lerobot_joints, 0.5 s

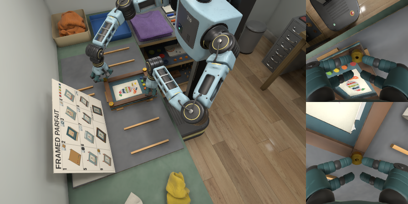R joints 79 15 -98 60 -99 77 -157, 571 -109 836, 4 -8 -100, 92 40 0, 17, tips 19 -17 108, 19 17 108, -19 14 107, -19 -13 107. L joints 50 41 -81 127 -129 91 145, 328 85 836, 8 -4 -100, 46 89 0, 18, tips 19 17 108, 19 -17 108, -19 -14 107, -19 15 107. Torso joints 705. Base. Camera 510 643 1636, -18 -51 -84, -94 34 -1
{"right_j1.pos": 78.8, "right_j2.pos": 15.5, "right_j3.pos": -98.0, "right_j4.pos": 60.1, "right_j5.pos": -99.2, "right_j6.pos": 77.0, "right_j7.pos": -156.6, "right_grip.pos": 15, "right_thumb_x.pos": 18.6, "right_thumb_y.pos": -16.8, "right_thumb_z.pos": 108.3, "right_index_x.pos": 18.6, "right_index_y.pos": 16.5, "right_index_z.pos": 108.1, "right_middle_x.pos": -18.6, "right_middle_y.pos": 13.5, "right_middle_z.pos": 107.3, "right_ring_x.pos": -18.6, "right_ring_y.pos": -13.1, "right_ring_z.pos": 107.3, "left_j1.pos": 50.2, "left_j2.pos": 40.8, "left_j3.pos": -80.7, "left_j4.pos": 127.5, "left_j5.pos": -128.7, "left_j6.pos": 90.7, "left_j7.pos": 145.3, "left_grip.pos": 16, "left_thumb_x.pos": 18.5, "left_thumb_y.pos": 16.8, "left_thumb_z.pos": 107.9, "left_index_x.pos": 18.6, "left_index_y.pos": -17.2, "left_index_z.pos": 108.2, "left_middle_x.pos": -18.6, "left_middle_y.pos": -14.4, "left_middle_z.pos": 107.3, "left_ring_x.pos": -18.6, "left_ring_y.pos": 14.5, "left_ring_z.pos": 107.3, "t1.pos": 704.7, "forward.pos": 0.0, "left.pos": 0.0, "turn_left.pos": 0.0}

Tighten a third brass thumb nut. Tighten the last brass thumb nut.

{"right_j1.pos": 77.6, "right_j2.pos": 15.2, "right_j3.pos": -95.8, "right_j4.pos": 59.6, "right_j5.pos": -97.6, "right_j6.pos": 81.3, "right_j7.pos": -108.3, "right_grip.pos": 0, "right_thumb_x.pos": 18.6, "right_thumb_y.pos": -13.0, "right_thumb_z.pos": 107.1, "right_index_x.pos": 18.6, "right_index_y.pos": 10.8, "right_index_z.pos": 105.8, "right_middle_x.pos": -18.6, "right_middle_y.pos": 10.6, "right_middle_z.pos": 106.0, "right_ring_x.pos": -18.6, "right_ring_y.pos": -11.0, "right_ring_z.pos": 106.0, "left_j1.pos": 56.1, "left_j2.pos": 41.4, "left_j3.pos": -86.4, "left_j4.pos": 127.5, "left_j5.pos": -122.6, "left_j6.pos": 84.9, "left_j7.pos": 99.8, "left_grip.pos": 0, "left_thumb_x.pos": 18.5, "left_thumb_y.pos": 13.2, "left_thumb_z.pos": 107.6, "left_index_x.pos": 18.6, "left_index_y.pos": -11.9, "left_index_z.pos": 106.6, "left_middle_x.pos": -18.6, "left_middle_y.pos": -12.0, "left_middle_z.pos": 106.4, "left_ring_x.pos": -18.6, "left_ring_y.pos": 10.5, "left_ring_z.pos": 106.7, "t1.pos": 704.3, "forward.pos": 0.0, "left.pos": 0.0, "turn_left.pos": 0.0}
